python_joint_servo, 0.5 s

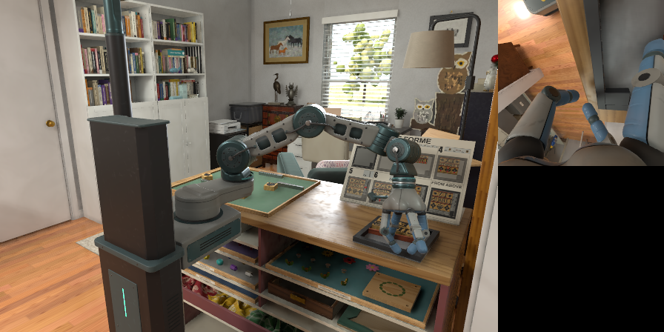R joints 11 59 56 57 39 58 -45, 269 -563 44, -30 -17 -94, 50 -86 0, 15, tips 0 -17 158, 125 0 137, 0 17 158, -124 0 138. Torso joints 592. Base. Camera -655 -725 500, 78 57 -26, 59 -81 -1
arm.servo_j([0.194, 1.036, 0.974, 0.994, 0.674, 1.004, -0.791])
arm.gripper.move(0.015)
arm.move_thumb(0.000, -0.017, 0.158)
arm.move_index(0.125, 0.000, 0.137)
arm.move_middle(0.000, 0.017, 0.158)
arm.move_ring(-0.124, 0.000, 0.138)
torso.move(0.592)
base.move(0.000, 0.000, 0.000)

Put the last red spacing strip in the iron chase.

arm.servo_j([0.214, 0.988, 0.984, 0.977, 0.693, 1.015, -0.785])
arm.move_index(0.124, 0.000, 0.138)
arm.move_ring(-0.123, 0.000, 0.139)
